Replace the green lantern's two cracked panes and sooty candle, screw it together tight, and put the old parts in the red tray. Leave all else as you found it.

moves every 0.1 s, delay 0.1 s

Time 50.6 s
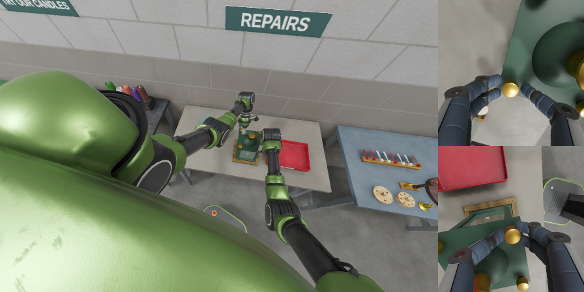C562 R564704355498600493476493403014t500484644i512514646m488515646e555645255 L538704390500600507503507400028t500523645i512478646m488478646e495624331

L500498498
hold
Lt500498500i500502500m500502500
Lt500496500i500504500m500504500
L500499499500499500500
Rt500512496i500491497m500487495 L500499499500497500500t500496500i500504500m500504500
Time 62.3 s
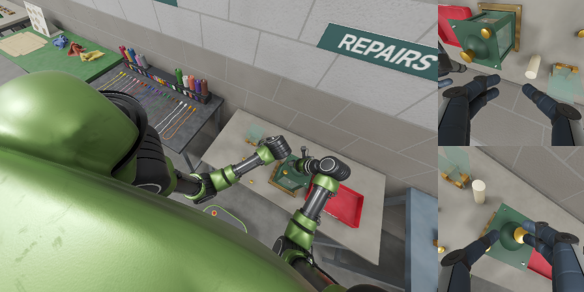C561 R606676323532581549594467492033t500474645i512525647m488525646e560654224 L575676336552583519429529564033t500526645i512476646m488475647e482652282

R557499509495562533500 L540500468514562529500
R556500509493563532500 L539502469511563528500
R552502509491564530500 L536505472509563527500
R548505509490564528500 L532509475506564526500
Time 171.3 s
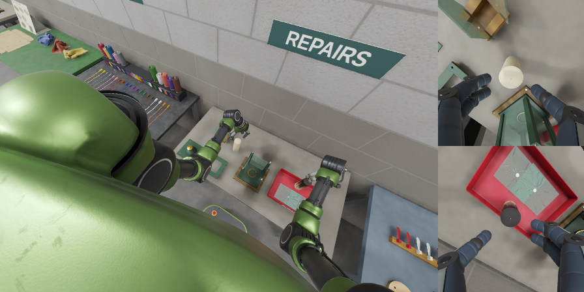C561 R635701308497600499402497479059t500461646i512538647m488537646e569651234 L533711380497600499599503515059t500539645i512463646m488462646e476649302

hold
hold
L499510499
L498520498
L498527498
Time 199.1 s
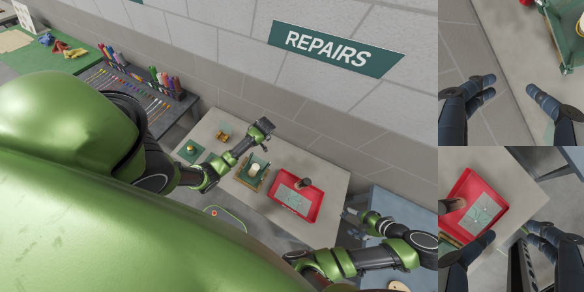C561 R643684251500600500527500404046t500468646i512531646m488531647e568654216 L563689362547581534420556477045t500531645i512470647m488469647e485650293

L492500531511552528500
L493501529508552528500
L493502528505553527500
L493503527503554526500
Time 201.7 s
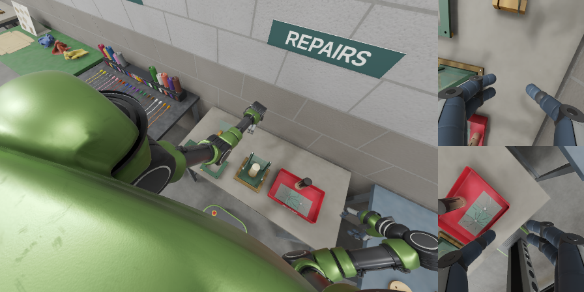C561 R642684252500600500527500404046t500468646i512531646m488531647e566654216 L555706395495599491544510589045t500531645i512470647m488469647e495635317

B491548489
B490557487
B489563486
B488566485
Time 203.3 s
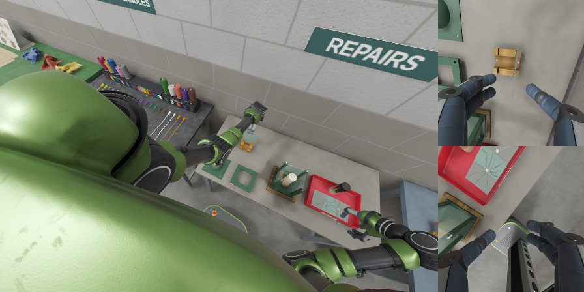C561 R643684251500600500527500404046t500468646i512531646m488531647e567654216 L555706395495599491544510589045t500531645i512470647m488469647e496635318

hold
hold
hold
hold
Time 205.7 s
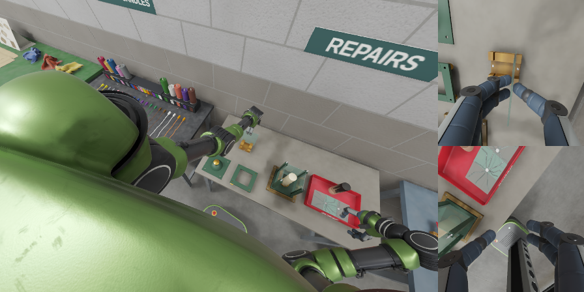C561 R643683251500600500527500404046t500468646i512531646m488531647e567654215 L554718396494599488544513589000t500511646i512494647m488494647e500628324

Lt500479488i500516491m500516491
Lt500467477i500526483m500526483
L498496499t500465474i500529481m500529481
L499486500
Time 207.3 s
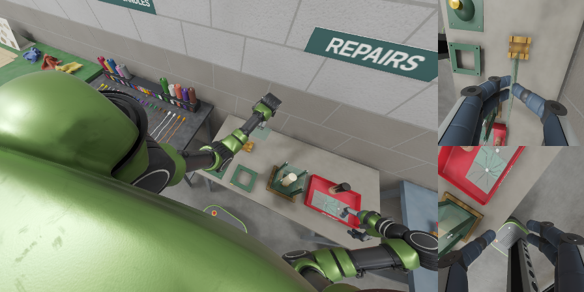C561 R643683251500600500527500404046t500468646i512531646m488531647e567654215 L564680380495599491544511589000t500508643i512495646m488495646e498638310

L526478454501500500500
L520483462
L515488472
L508492482
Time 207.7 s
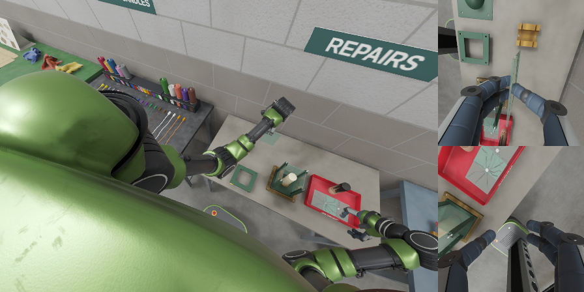C561 R643684251500600500527500404046t500468646i512531646m488531647e567654216 L572673367495600492544510589000t500508643i512495646m488495646e501639305

L504495491
hold
hold
hold
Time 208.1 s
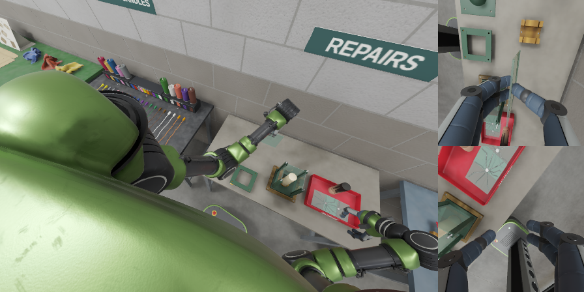C561 R643684251500600500527500404046t500468646i512531646m488531647e567654216 L574672364495600491544510589000t500508643i512495646m488495646e502639303

L504494485499500499500
L511488470
L518484454498501499500
L522482444498501499500
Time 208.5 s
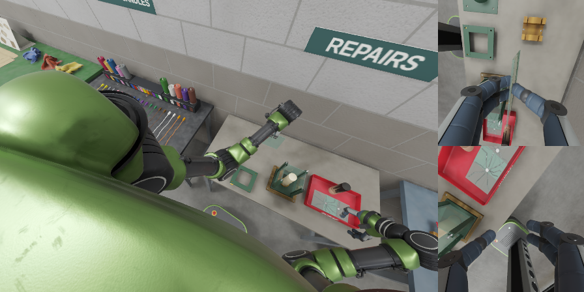C561 R643684251500600500527500404046t500468646i512531646m488531647e567654215 L576671359496599491544510589000t500508643i512495646m488495646e502639302

L525485437497501499500t500468477m500530480
L526489434497500499500
L526494434497500500500
L526499434497500500500
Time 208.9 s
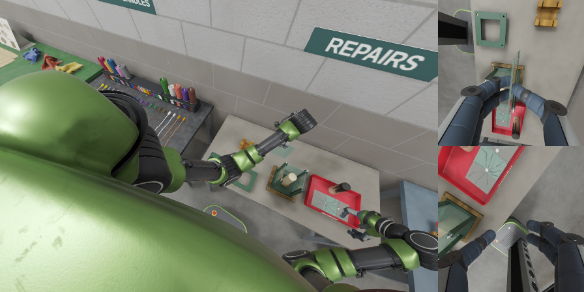C561 R643684251500600500527500404046t500468646i512531646m488531647e567654216 L584666341496599488545512588000t500508643i512495646m488495646e505640296

L526501434497500500500
L526503434497500499500
L524503438497500499500
L521503445
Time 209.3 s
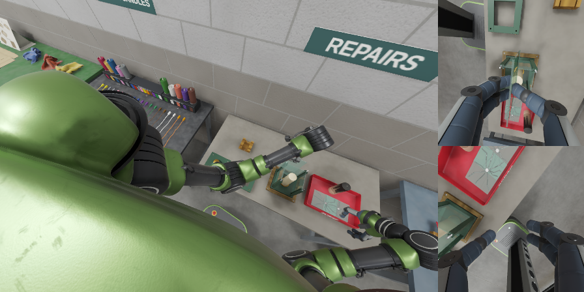C561 R643684251500600500527500404046t500468646i512531646m488531647e567654216 L592667321496599486545515588000t500508643i512495646m488495646e509640289

L517504455498500499500
L513505463
L510506471
L508506476
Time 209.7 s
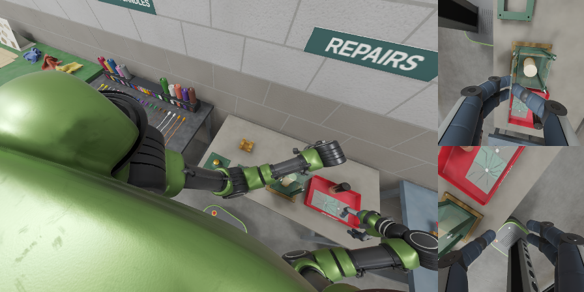C561 R643684252500600500527500404046t500468646i512531646m488531647e567654216 L598669307497599484545516588000t500508643i512495646m488495646e511639284

L505504484
hold
hold
hold
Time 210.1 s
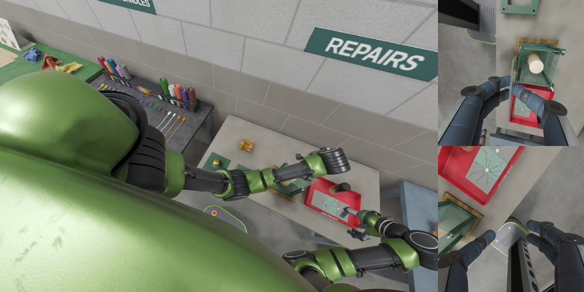C561 R643684252500600500527500404046t500468646i512531646m488531647e567654216 L600670302497599484545516588000t500508643i512495646m488495646e512638281

hold
L498499500
hold
L497499500
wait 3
L498499500
L499501500
L501503500
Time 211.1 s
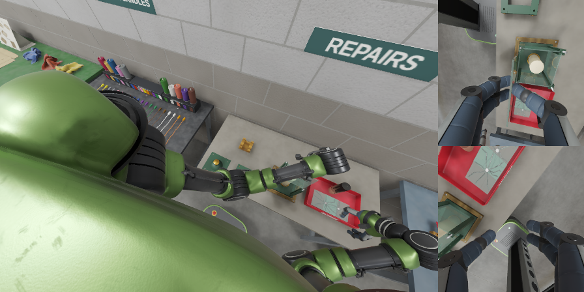C561 R643684252500600500527500404046t500468646i512531646m488531647e567654216 L600671302497599484545516588000t500508643i512495646m488495646e512639281

L501505500
L500506500t500468478i500529481
L499506500
L498507499
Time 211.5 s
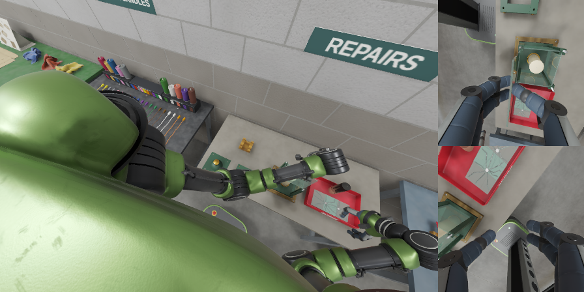C561 R643684252500600500527500404046t500468646i512531646m488531647e567654216 L601672302497599484545516588000t500508643i512495646m488495646e512638281

L498507499
L498507499
L499507500
L499507500
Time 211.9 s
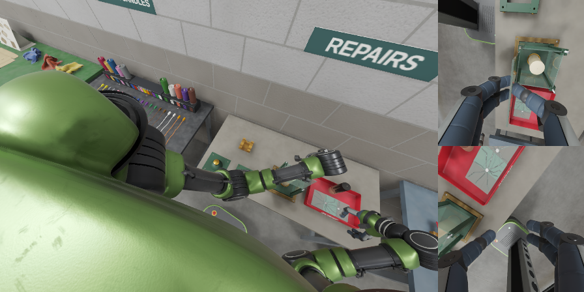C561 R643684252500600500527500404046t500468646i512531646m488531647e567654216 L601675302497599484545516588000t500508644i512495646m488495646e512639281

L498506500
L498505500
L497504500
L496503501
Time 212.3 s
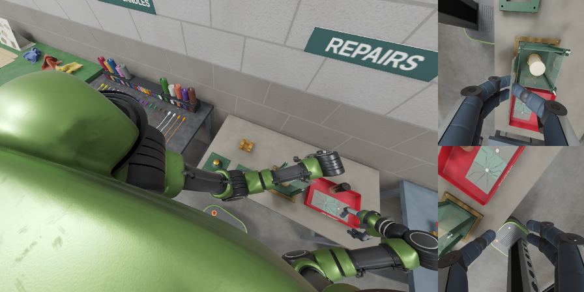C561 R643684252500600500527500404046t500468646i512531646m488531647e567654216 L601677302497599484545516588000t500508644i512495646m488495646e511639281

L496503501
L497503501
L498504500
L498504500
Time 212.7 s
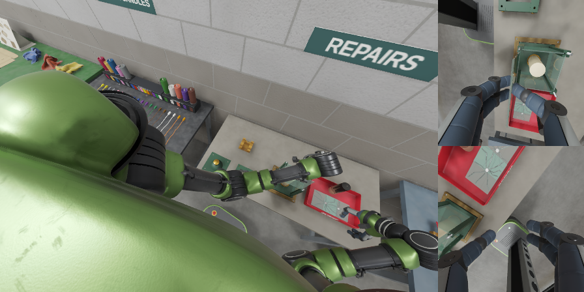C561 R643684252500600500527500404046t500468646i512531646m488531647e567654216 L600678303497599484545516588000t500508644i512495646m488495646e511640281

L498503500
hold
hold
hold
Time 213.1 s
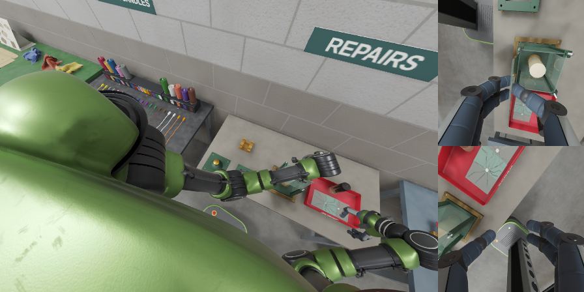C561 R643684252500600500527500404046t500468646i512531646m488531647e567654216 L600680303497599483545516588000t500508644i512495646m488495646e510640281

hold
L501504498501500502500
L503509497502500504500
L504515496503500505500
L504520496t500469479i500530481m500531479
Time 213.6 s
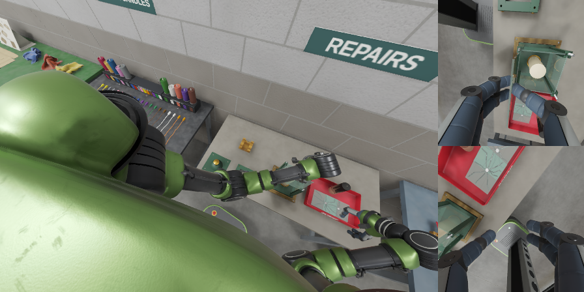C561 R643684252500600500527500404046t500468646i512531646m488531647e567654216 L601681303496599484545516588000t500508644i512495646m488495646e511639281

L502531497
L500541499501500501500
L499549499
L498552500
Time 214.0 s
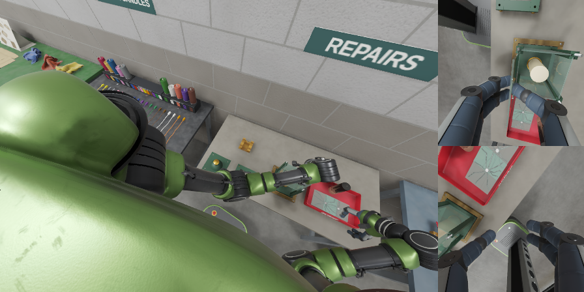C561 R643684252500600500527500404046t500468646i512531646m488531647e567654216 L602689302492599486544516588000t500508644i512495646m488495646e513638281

L498551499
L498548500
L498538500
L498528500
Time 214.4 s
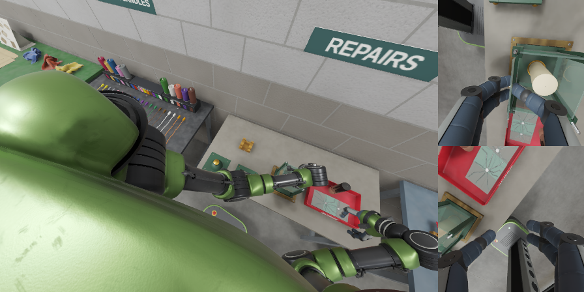C561 R643684252500600500527500404046t500468646i512531646m488531647e567654216 L602705302492599486544516588000t500508644i512495646m488495646e513638280

L498519500
L498514499
L498509499
hold
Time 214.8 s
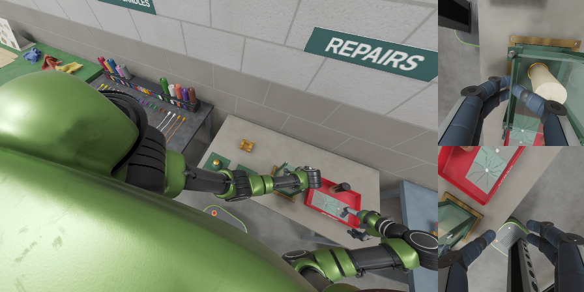C561 R643684252500600500527500404046t500468646i512531646m488531647e567654216 L602713302492599486544516588000t500508644i512495646m488495646e515637281

hold
L499499500
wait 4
Lt500483491i500516492m500517491
Lt500501500i500501500m500501500
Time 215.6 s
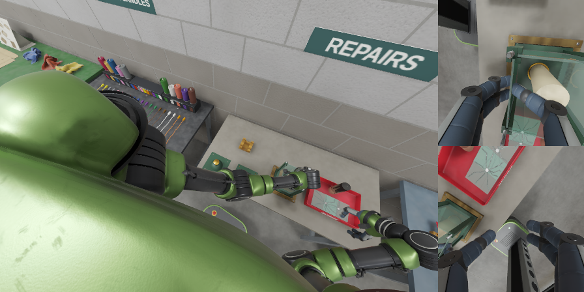C561 R643684252500600500527500404046t500468646i512531646m488531647e567654216 L602715302492599486544516588000t500508644i512495646m488495646e515637281

Lt500501500i500499500m500499500
Lt500502500i500497500m500497500
Lt500502500i500496500m500496500
L498500500t500508500i500490499m500489499
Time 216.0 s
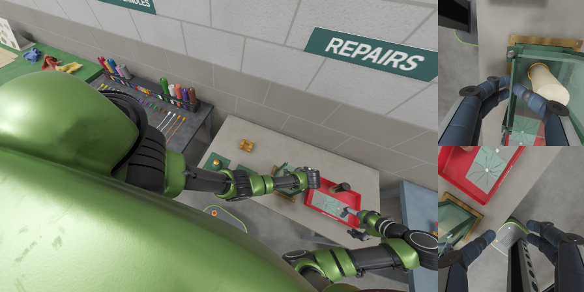C561 R643684252500600500527500404046t500468646i512531646m488531647e567654216 L602715302492599486544516588001t500511644i512492646m488492646e515637281

Lt500519501i500482500m500481500
Lt500520501i500480500m500479500
Lt500513501
Lt500506500
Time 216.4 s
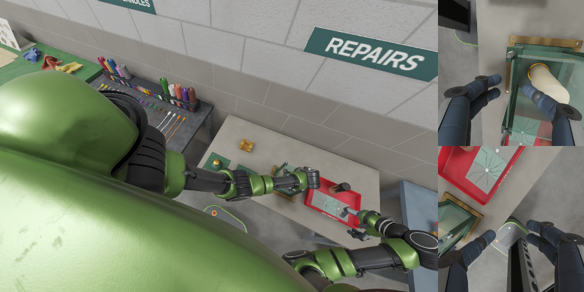C561 R643684252500600500527500404046t500468646i512531646m488531647e567654216 L602715302492599486544516588037t500529645i512475646m488474646e515637281

Li500496500
Lt500502500
R495500503500499500500 L499490499
R489502509500498500500 L499474499
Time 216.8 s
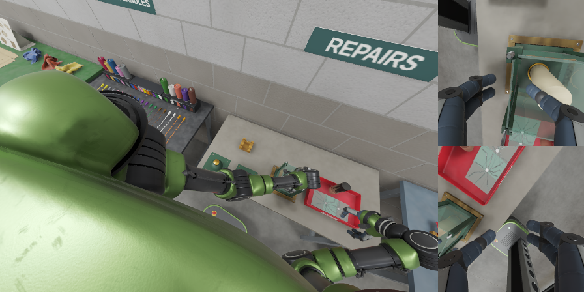C561 R643684252500600500527500404046t500468646i512531646m488531647e567654216 L602715302492599486544516588046t500532645i512469646m488469646e515637281

R482504517500496500500 L497457500500498500500
R475506524500494500500 L494446502500494500500
R470507529500493499500 L487450506500484499500
R467508532500493499500 L478466511500469496500
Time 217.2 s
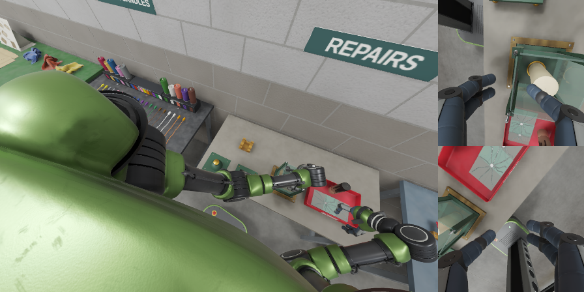C561 R638685257500600500531500405046t500468646i512531646m488531647e565655216 L601703302493599486542515590046t500532645i512469646m488469646e513638280

R466509533500492499500 L470484515501456494500
R466510533500492500500 L465496518501448490500
R466510533500492500500 L463502519501445487500
R466509534500492500500 L462504520500444485500
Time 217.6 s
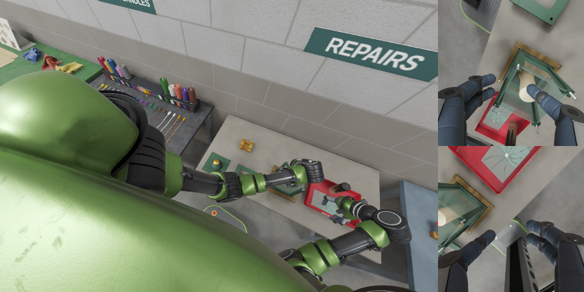C561 R628688266501600499538499408046t500468646i512531646m488531647e559655216 L594697306506599486501514599046t500532645i512469646m488469646e506642280

R466509534500492500500 L461504520499444483500
R466509534500492500500 L462504519497444482500
R466510533500492500500 L462505519495444482500
R466510533500492500500 L462505519493445483500
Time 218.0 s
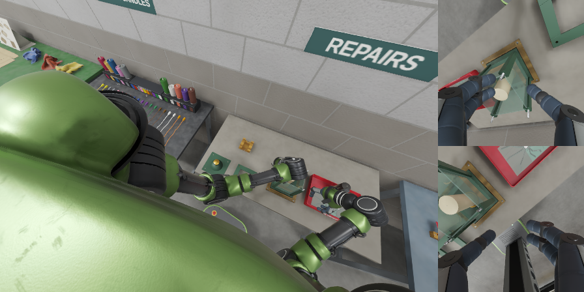C561 R619691277501600499546499411046t500468646i512531646m488531647e557655215 L583699312529595495449520584046t500532645i512469646m488469646e494649280

R466510533501492500500 L462505520491445484500
R466509534501492500500 L462505520490445484500
R466509534501492500500 L462505520488445485500
R466509534500492500500 L462505520486445485500
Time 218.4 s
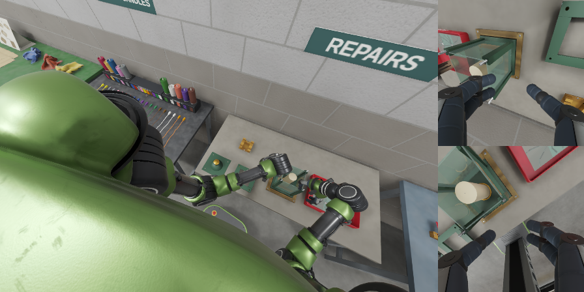C561 R609694287501600499553499415046t500468646i512531646m488531647e555655215 L573700319545589509417538541046t500532645i512469646m488469646e482652279

R467510533500492500500 L462505519484445486500
R467510533500492500500 L463506519483445487500
R467509533500492500500 L465506518481445488500
R466510534500492500500 L467508517480446489500
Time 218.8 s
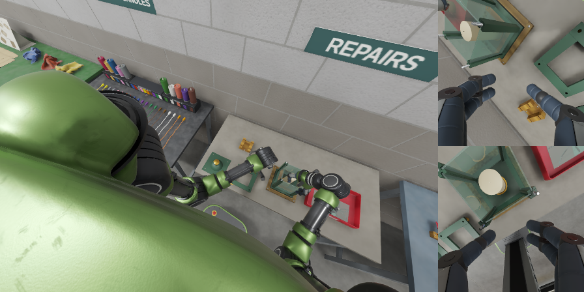C561 R599697297501600499560498420046t500468646i512531646m488531647e556655216 L562702325549584522417553484046t500532645i512469646m488469646e473654278

R466510533500492500500 L469508517478446491500
R467512533500492500500 L471509516477447493500
R468513532501492500500 L473510516476447495500
R468515532501491500500 L472513515476447497500
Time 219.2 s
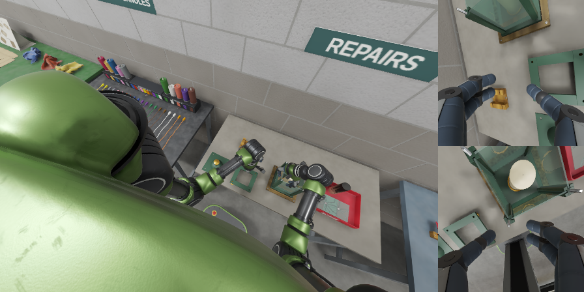C561 R589701307502600498567498426046t500468646i512531646m488531647e558655220 L553705330543586529446550432046t500532645i512469646m488469646e468655277

R468518531501491500500 L472517516476446499500
R469520531500491500500 L472521516476446501500
R470523529500492500500 L474525515476446504500
R472526528500492500500 L478528514476447507500
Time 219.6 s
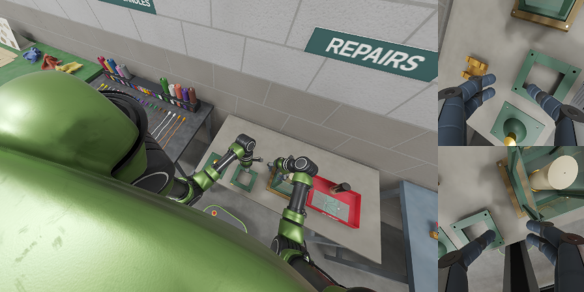C561 R580707317502600498573497432046t500468646i512531646m488531647e559654225 L545710335528592527494529405046t500532645i512469646m488469646e467655278

R474530525500492500500 L482531512477447509500
R477533523500492500500 L484533510479447510500
R479535520500493500500 L486533509482448509500
R481535518501493500500 L487531507485450508500
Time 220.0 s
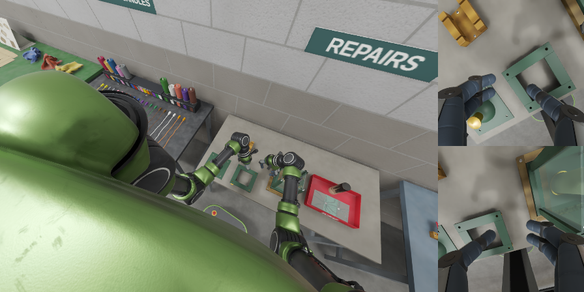C561 R572716325502600498579497439046t500468646i512531646m488531647e559653232 L538720339508599513546508411046t500532645i512469646m488469646e469655282

R483532515501494500500 L489527506489456505500
R486528512501494500500 L491521504493465503500
R489522510500495500500 L494514502497476502500
R492517507 L496508501
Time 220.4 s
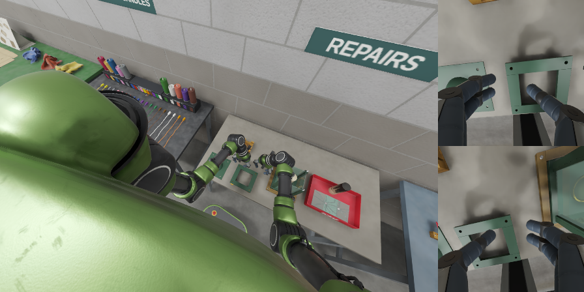C561 R567726330503600498583497444046t500468646i512531646m488531647e560651239 L535729340498600502581503442046t500532645i512469646m488469646e469654283

R494511505500498500500
L499501500500498500500
hold
hold
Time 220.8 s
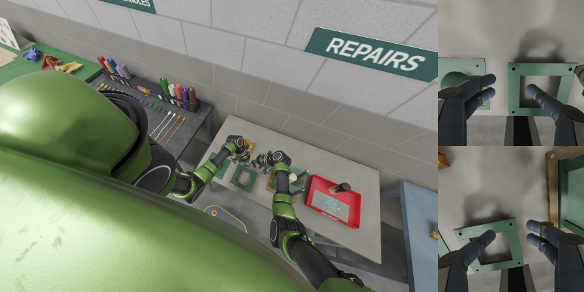C561 R566729331503600498584497446046t500468646i512531646m488531647e560651241 L534730341497600502584503446046t500532645i512469646m488469646e469654283

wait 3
L501499498
R500500499
hold
hold
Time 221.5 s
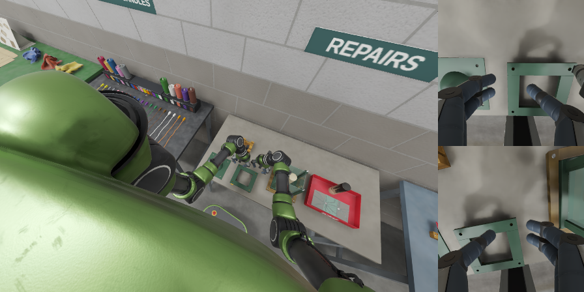C561 R566730332503600498584497446046t500468646i512531646m488531647e560650242 L535729341497600501584503446046t500532645i512469646m488469646e469654283

L500499499
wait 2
B497497503
B487489512
L500499498 B476479522
B468471530
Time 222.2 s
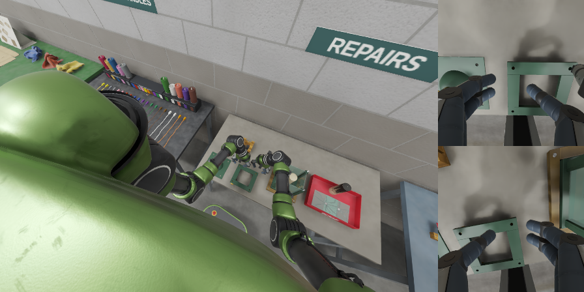C562 R566730331503600498584497446046t500468646i512531646m488531647e560650239 L535730340497600501584503446046t500532645i512469646m488469646e469654281

B468470529
B474477523
B487489512
hold
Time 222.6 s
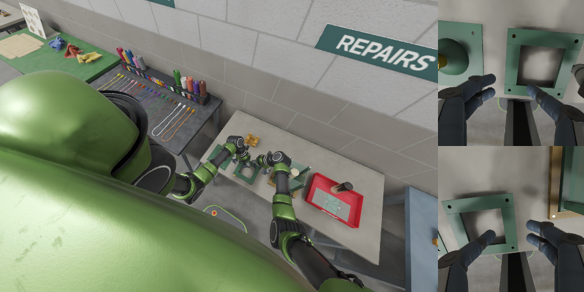C561 R566729333503600499584497446046t500468646i512531646m488531647e560651244 L535729342497600502584503446046t500532645i512469646m488469646e469655285

hold
hold
hold
hold
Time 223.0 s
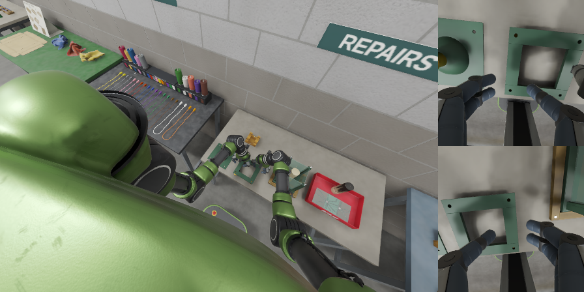C562 R566730331503600498584497446046t500468646i512531646m488531647e560650240 L535730340497600501584503446046t500532645i512469646m488469646e469654281

hold
hold
hold
hold
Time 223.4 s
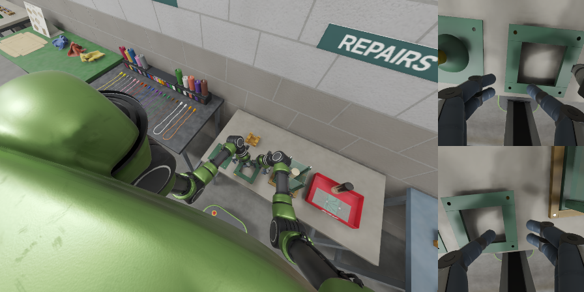C561 R566729332503600499584497446046t500468646i512531646m488531647e560651243 L535729341497600502584503446046t500532645i512469646m488469646e469655284

hold
hold
hold
hold
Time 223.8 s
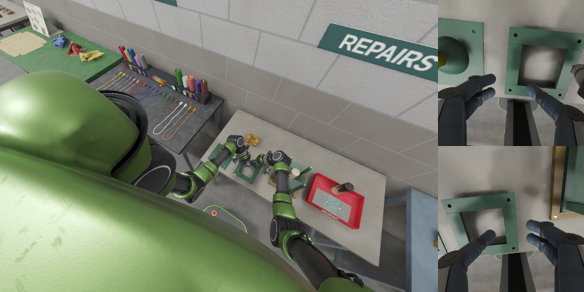C562 R566730331503600498584497446046t500468646i512531646m488531647e560650241 L535730340497600501584503446046t500532645i512469646m488469646e469654282

R500511497 L500511498
R500523498 L500524499
R500533499 L500533499
R500534499 L499535499
